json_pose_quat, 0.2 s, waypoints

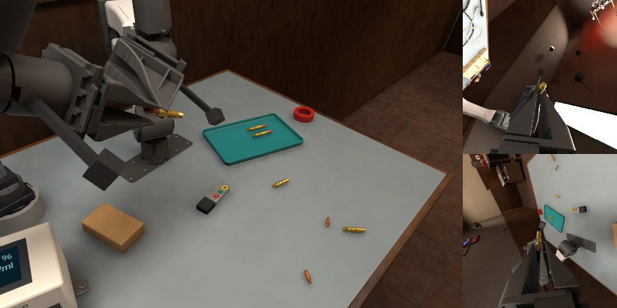R 295 111 305, 1 89 -47, -8 -46 -88, 18. L 286 142 294, 60 -79 14, 34 40 85, 9. Camera 584 -111 527, -46 64 -62, 79 62 5
{"right": {"position": [0.295, 0.111, 0.305], "rotation": [0.517, -0.855, 0.039, 0.016], "gripper": 0.018}, "left": {"position": [0.286, 0.142, 0.294], "rotation": [0.752, 0.544, 0.369, 0.041], "gripper": 0.009}}

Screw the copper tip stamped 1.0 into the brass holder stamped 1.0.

{"right": {"position": [0.293, 0.112, 0.307], "rotation": [0.507, -0.860, -0.048, -0.033]}, "left": {"position": [0.287, 0.142, 0.294], "gripper": 0.004}}
